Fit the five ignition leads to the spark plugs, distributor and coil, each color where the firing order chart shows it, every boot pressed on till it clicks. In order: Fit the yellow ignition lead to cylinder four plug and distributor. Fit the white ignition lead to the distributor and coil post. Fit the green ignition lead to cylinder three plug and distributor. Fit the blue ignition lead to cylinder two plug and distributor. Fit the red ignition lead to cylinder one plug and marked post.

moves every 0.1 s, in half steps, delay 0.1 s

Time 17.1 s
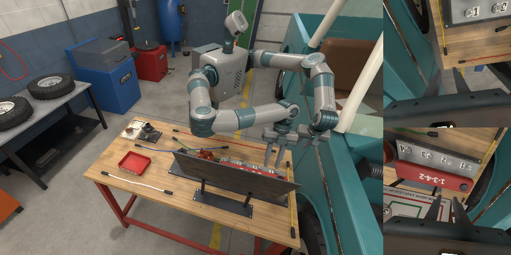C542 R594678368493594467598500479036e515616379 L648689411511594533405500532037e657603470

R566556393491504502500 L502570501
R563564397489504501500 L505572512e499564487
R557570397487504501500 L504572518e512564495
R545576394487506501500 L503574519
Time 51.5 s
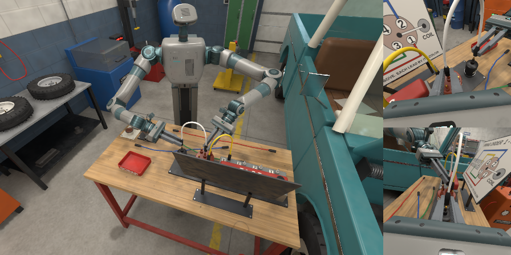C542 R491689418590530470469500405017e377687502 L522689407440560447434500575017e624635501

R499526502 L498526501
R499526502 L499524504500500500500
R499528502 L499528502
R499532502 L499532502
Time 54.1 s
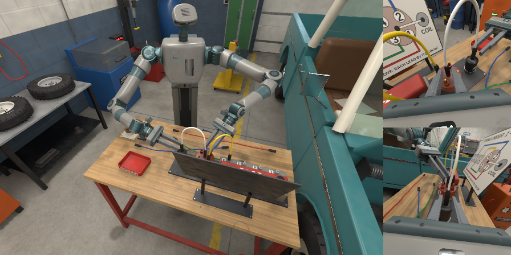C542 R486696419590531470469499405029e375690506 L526693410440559446434500575029e627638503

R485448517514500539500 L539490523506506493500
R498446516515500543500 L537504518512512487500
R505448520517500546500 L539514517516518479500e496470493
R505450526516500548500 L540518519519522474500
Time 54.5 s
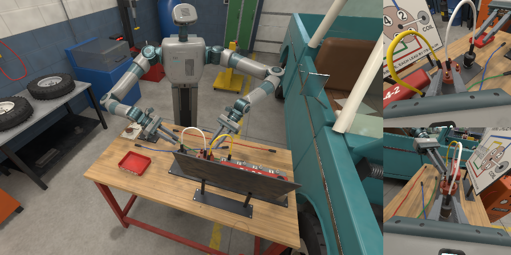C542 R484688422581551473469500405029e370676500 L532691413441564451436500577029e631635507

R505454535516500548500 L544522522520526470500
R506462541516500548500 L548526523521528468500
R504472549516500548500 L551528524521530466500
R502486554516500548500 L556532523520530466500
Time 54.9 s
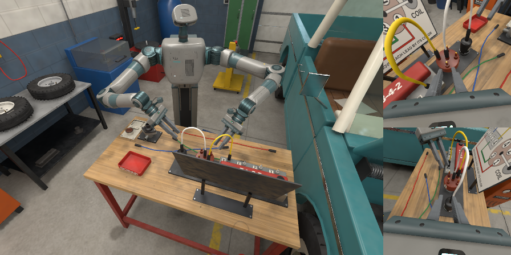C542 R485681427565573479469500405029e374660489 L540695417446578467448501586029e629630505

R500498560516500548507 L560536522518530463507
R497512565516504548500 L563538521516528463500
R496526569517508546500 L563538519514528464500
R492538570517514544500 L564538517512528464500
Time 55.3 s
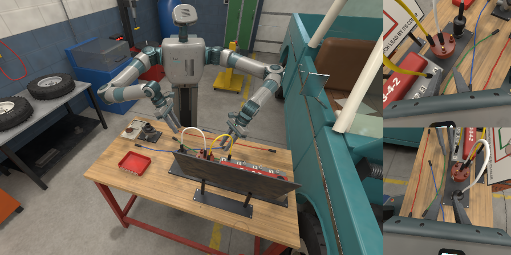C542 R485681437542589485467500405036e382649481 L550701420459590484464500593036e625628501

R490550568516518542500 L565538513512528464500
R488560567518520542500 L564538509510526463500
R486570567518522540500 L565540505508526463500
R482578566521522539500 L564540501506526462500e464492472
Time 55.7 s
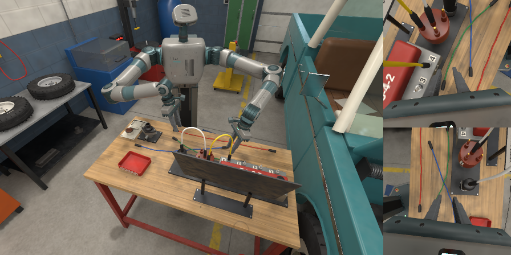C542 R484690448519598491458500409036e391644476 L560708422476597495479500598036e621627498

R482586566521522539500e554508483 L565540499504528462500
R481590563523522537500e554500483 L559538495502528461500
R478592558523522537500e554496483 L558538493502528461500
R475590553524524535500e552494485 L553536489500528463500
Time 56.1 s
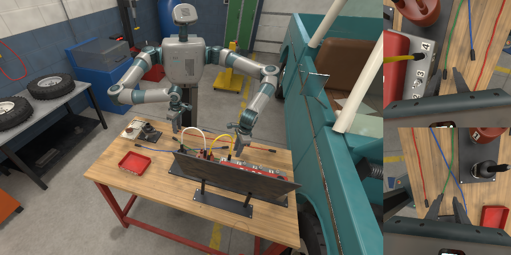C542 R481704458497600502447500415036e400645474 L571715421496600500494500600036e616626494

R474588549524524533500e551510489 L547536486499530465500
R473580547521522529500 L537534487498526470500
R470568542517518521500 L525530490497520481500
R477548531509512513500 L512520495499512489500
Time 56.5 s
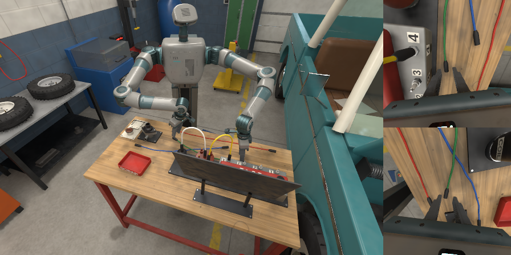C542 R477719465479596517436500423036e408646472 L579722419514599499510500599036e611627490

R485526519505506505500 L504510499
hold
hold
hold
